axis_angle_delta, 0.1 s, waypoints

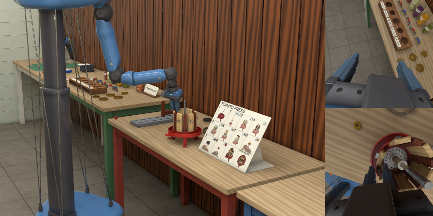R 287 -573 952, 26 1 -97, 6 -100 0, 20. L 460 512 1196, 53 41 -74, 62 -79 0, 94. Base. Camera -2069 -2100 1673, 80 55 -25, 57 -82 0

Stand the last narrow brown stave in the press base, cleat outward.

right position: 0.2 0.2 1.2; rotation: 0.47 0.80 -0.37 0.6; gripper: 2.8
left position: 0.0 0.1 0.0; rotation: 0.32 0.03 -0.95 0.3
base: 0.0 0.0 0.0
